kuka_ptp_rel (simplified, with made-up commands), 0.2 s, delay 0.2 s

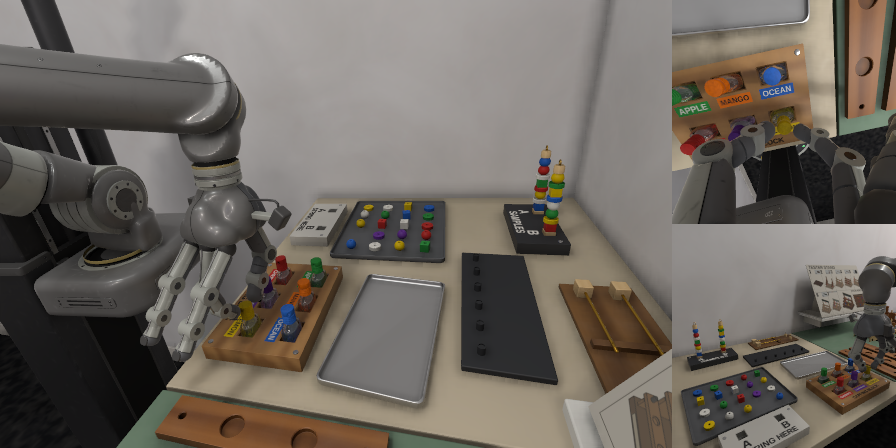R joints 100 56 108 137 -86 96 119, 360 -122 79, -2 -7 -100, -34 -94 7, 23, tips 0 -24 175, 30 126 156, 0 22 178, -30 126 155. Torso joints 609. Base. Camera 606 -521 391, -20 88 -43, 98 17 -11

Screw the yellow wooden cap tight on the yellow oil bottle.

PTP_REL {A1 0.76, A2 1.10, A3 1.68, A4 0.14, A5 -0.77, A6 0.79, A7 -17.67}
GRIP(26.4)
SET_middle({middle_x 0.0, middle_y 0.9, middle_z 0.6})
SET_ring({ring_x 0.0, ring_y -1.0, ring_z 0.4})
SET_torso({t1 1.1})
